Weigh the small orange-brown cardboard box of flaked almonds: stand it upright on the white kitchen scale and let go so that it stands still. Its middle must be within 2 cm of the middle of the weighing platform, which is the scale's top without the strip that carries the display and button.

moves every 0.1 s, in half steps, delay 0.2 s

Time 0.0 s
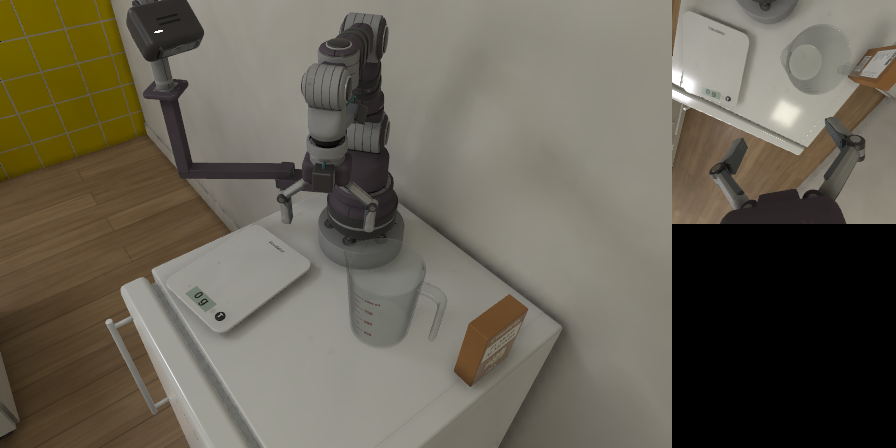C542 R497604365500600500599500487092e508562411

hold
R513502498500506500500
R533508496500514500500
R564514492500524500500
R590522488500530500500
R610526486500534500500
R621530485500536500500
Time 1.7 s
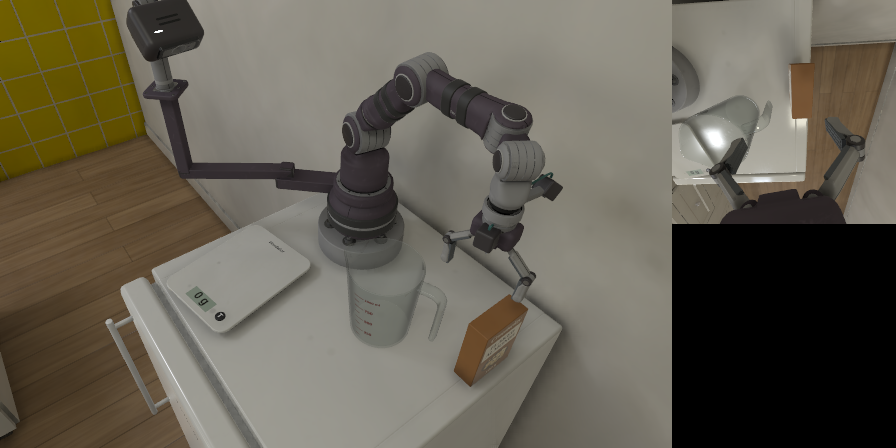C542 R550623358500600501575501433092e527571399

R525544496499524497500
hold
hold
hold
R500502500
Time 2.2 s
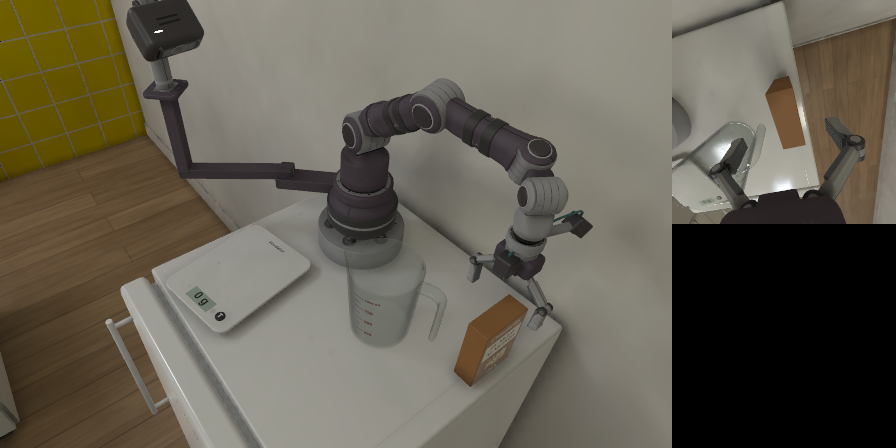C542 R557633357500600500561500421092e533578395

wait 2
R500520500
R500540500500502500491
R499554502
R499556502500502500474
R499544502
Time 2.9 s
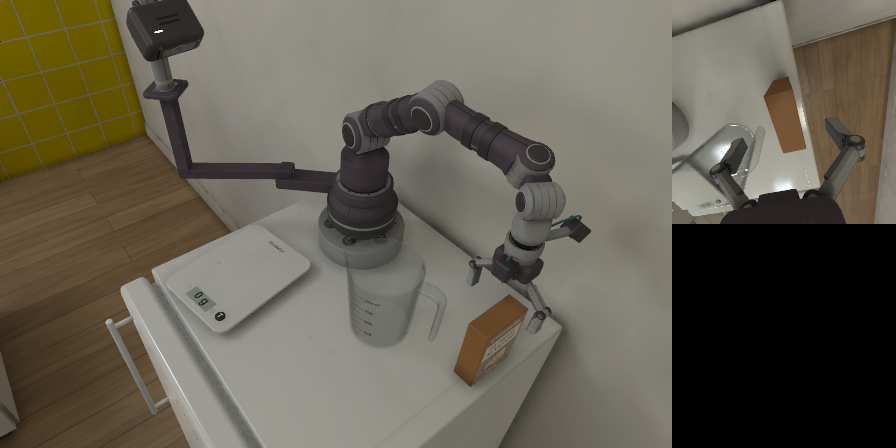C542 R558636357500600500561500421091e532579394

R500532500500500500460
R500518500500500500461
R500510500
hold
R500502500
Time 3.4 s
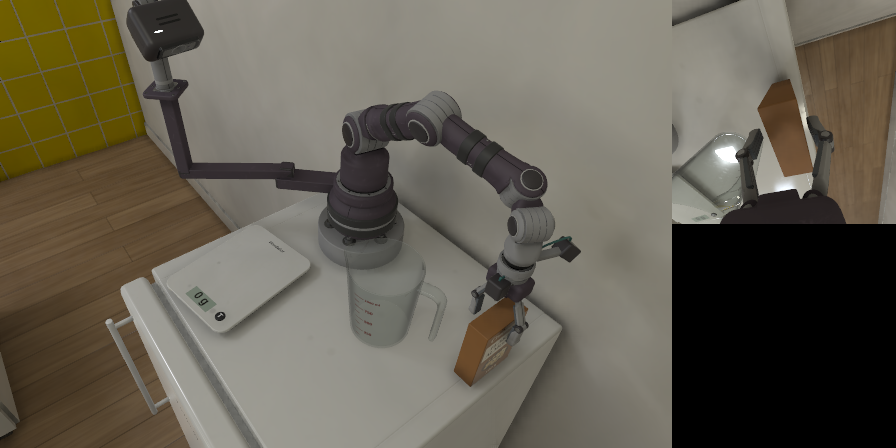C542 R557644357500600500560500420052e531582391

hold
hold
R500480500500500500497
R498456499500500500497
R494424498
R491402497
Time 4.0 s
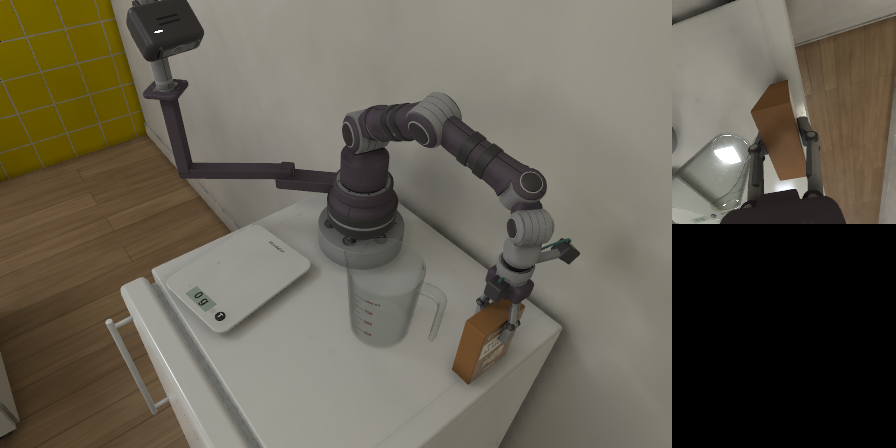C542 R557644357500600500560500420034e531582391

R484382497
R474370496
R458366494
R441370493
R422382493
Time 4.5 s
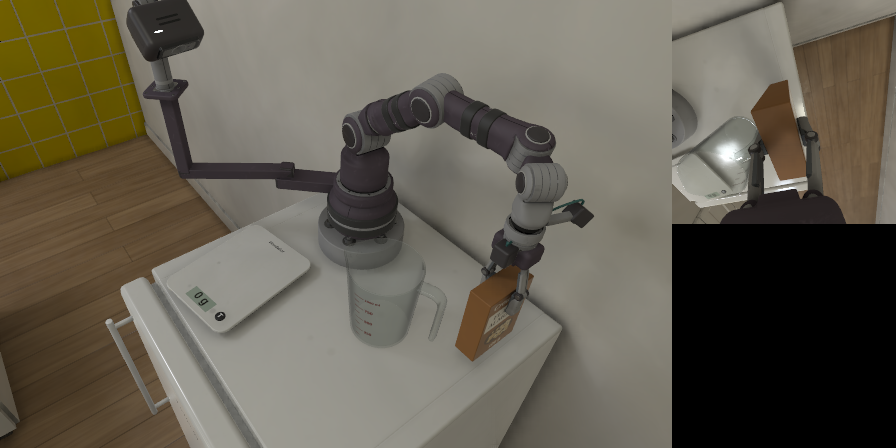C542 R555625356500600500560500420034e532577396

R403396493499498502500
R386418496
R372438500
R363460507
R358476514
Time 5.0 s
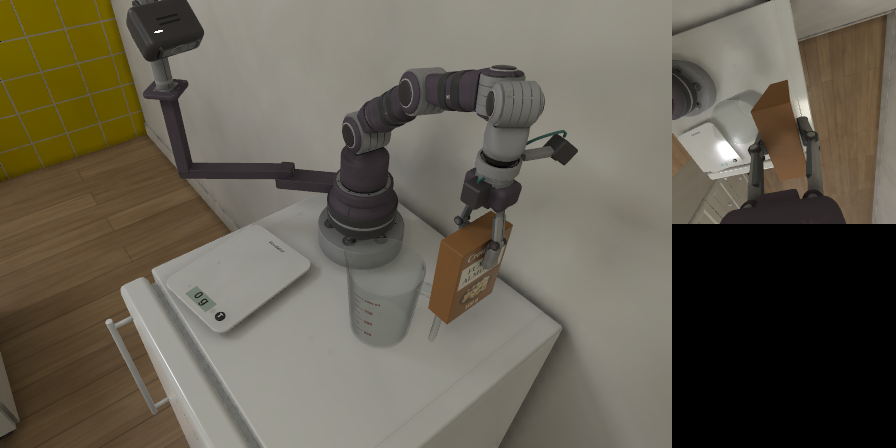C542 R540602355501600500561500421034e527574396

R357488524
R356496533
R359500544
R363502556
R369500566
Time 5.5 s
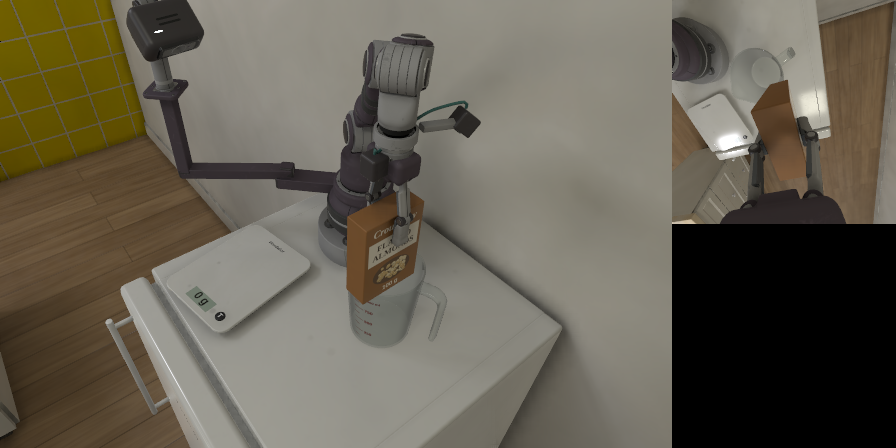C542 R512596358500600500561500421034e515567402

R374500576
R379502584
R385504593
R393512600
R403522603
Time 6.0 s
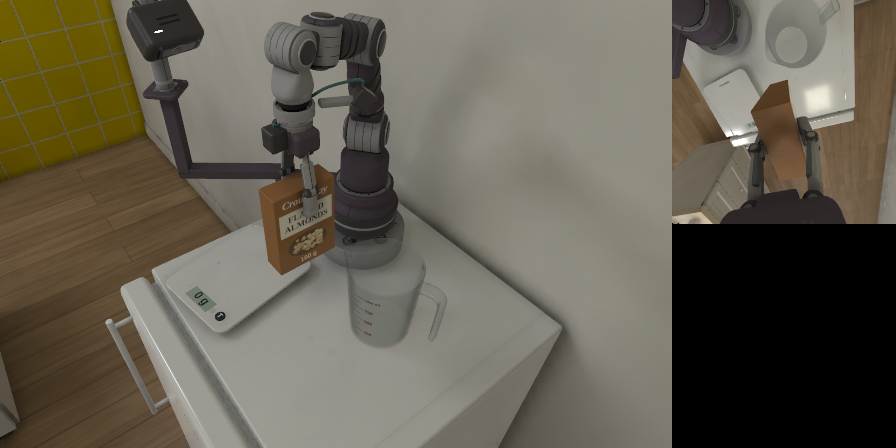C542 R486596371500600500561499421034e507562411

R420536594
R435548582
R446558573
R452580568
R460602565
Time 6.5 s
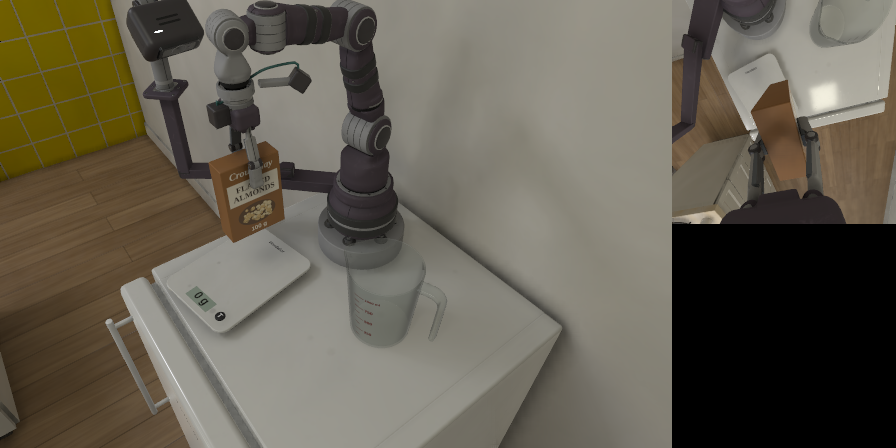C542 R467601389500600500561499421034e504561419

R470622553
R478630541e475506492
R487622527
R494608517
R497584509
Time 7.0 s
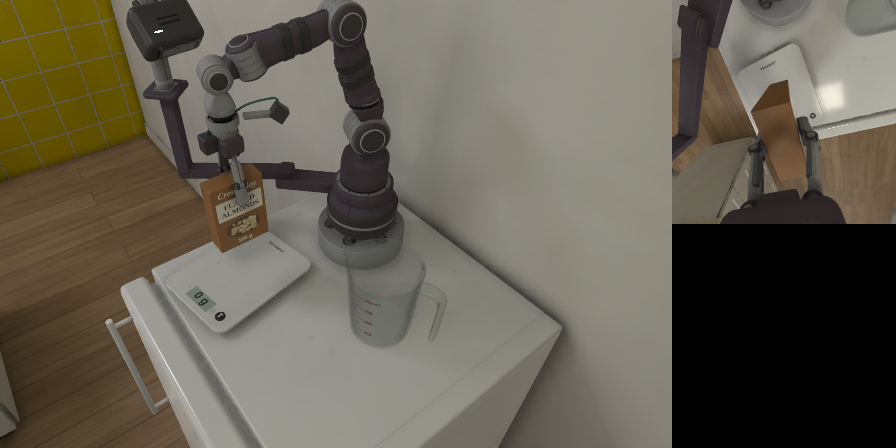C542 R459621401500600500561500421034e500561422

R499560504
R499536502
hold
hold
hold
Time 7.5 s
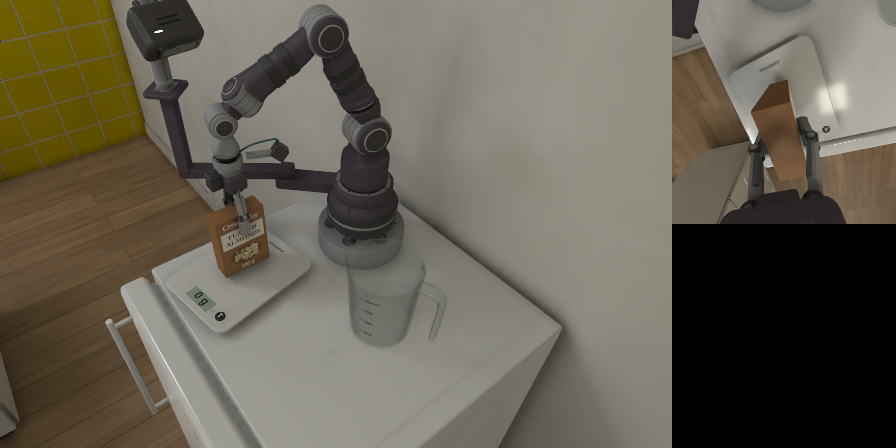C542 R458638403500600500561500421034e494564419

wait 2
R503502499
R505506497
R506508496
R506508496
R505508497
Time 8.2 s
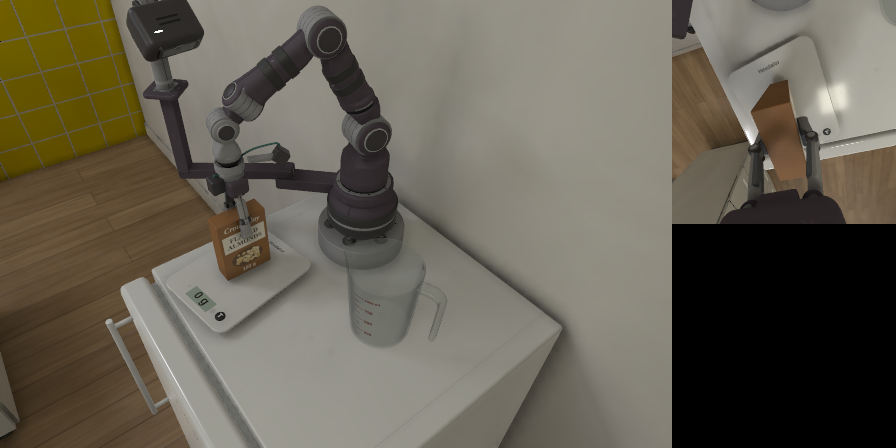C542 R458639403500600500561500421034e494564419

hold
R502506501
R500506500
R500500500
hold
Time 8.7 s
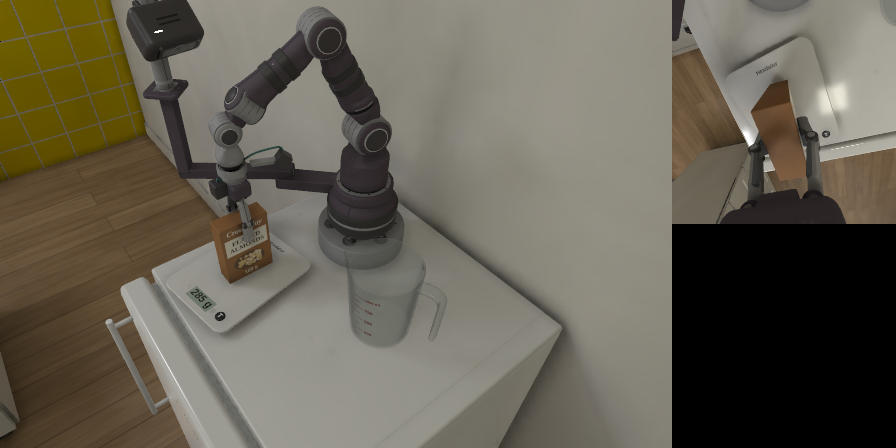C542 R459640403500600500561500421034e494564418

hold
hold
hold
hold
R500498500500500500540
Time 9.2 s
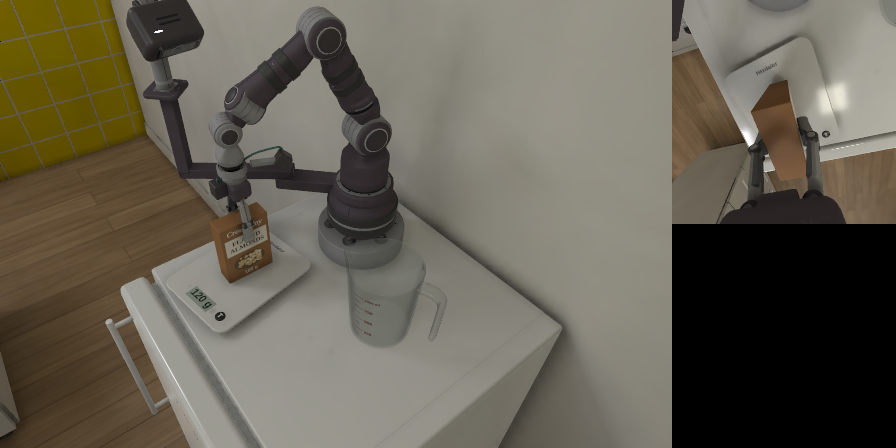C542 R459640403500600500561500421034e494564418

R500496500500500500540
R500496500500500500540
R500492500500500500540
R500478500500500500540
R500460500500500500540
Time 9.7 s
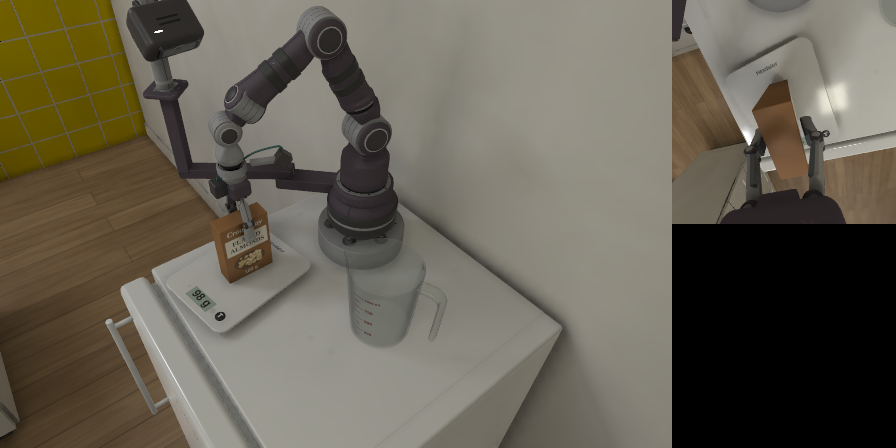C542 R459640403500600500561500421046e494564418

R500430500500500500533
R500406500
R500398500
R500406500
R500436500
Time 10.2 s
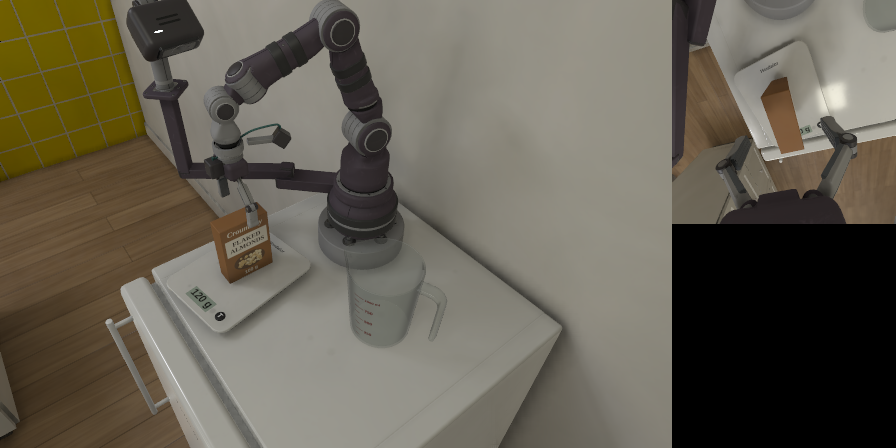C542 R459628403500600500561500421089e498562420

hold
R500486500
hold
hold
hold
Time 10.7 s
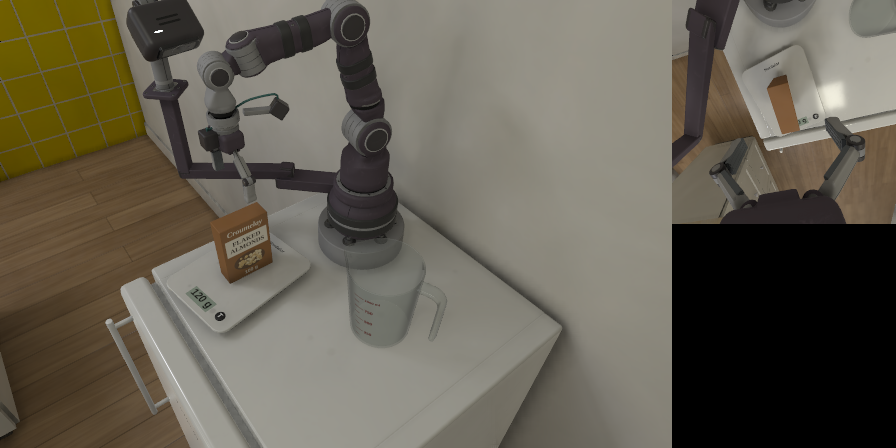C542 R459618403500600500561500421092e502561422

hold
hold
hold
hold
hold
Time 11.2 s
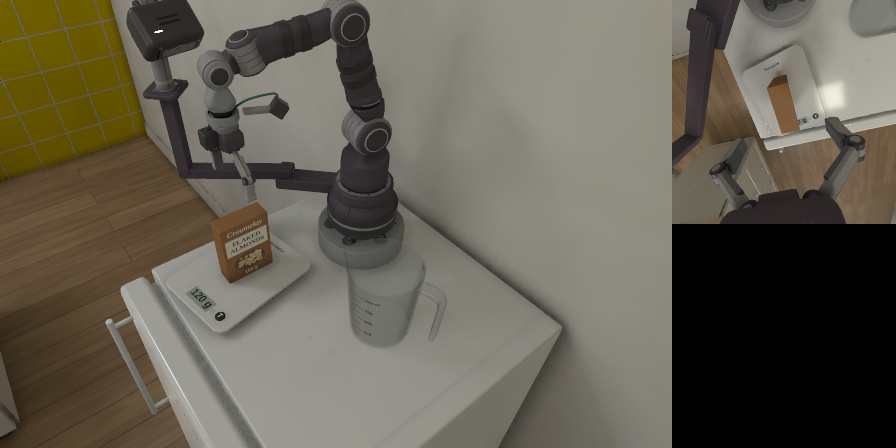C542 R459618403500600500561500421092e502561422

hold
hold
hold
hold
hold
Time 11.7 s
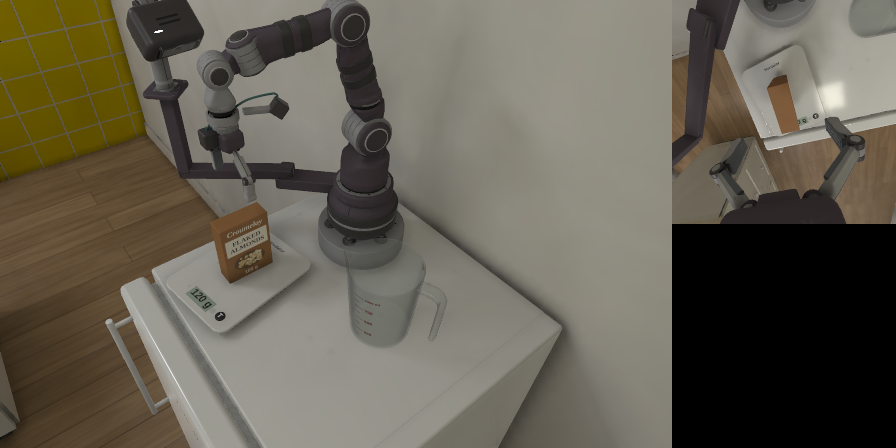C542 R459618403500600500561500421092e502561422

done
